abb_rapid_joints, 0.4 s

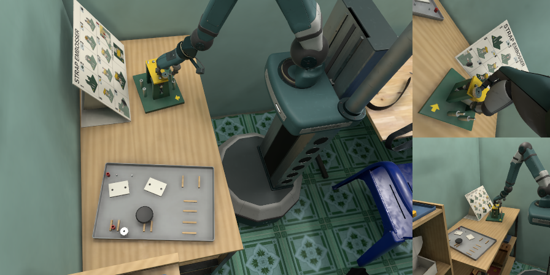R joints 24 28 134 -22 -24, 480 -185 153, -2 -26 -96, 100 -8 0, 18, tips 16 26 124, 16 75 126, 7 43 74. Torso joints 719. Base. Camera 581 617 1083, -17 -46 -87, -97 21 8
MoveAbsJ [23.9,28.4,133.9,-22.1,-24.2], vmax, fine, tool0;
g_MoveTo 18.4;
Set_thumb [16.1,25.8,124.4];
Set_index [15.6,75.3,126.4];
Set_middle [6.5,43.1,74.0];
Set_torso [719.4];
Set_base [0.0,0.0,0.0];

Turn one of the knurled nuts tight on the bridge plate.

MoveAbsJ [20.2,29.8,130.5,-19.7,-24.2], vmax, fine, tool0;
g_MoveTo 14.9;
Set_thumb [15.5,25.2,124.4];
Set_index [15.3,68.0,124.8];
Set_middle [6.5,43.2,74.1];
Set_base [-0.2,0.0,-0.1];
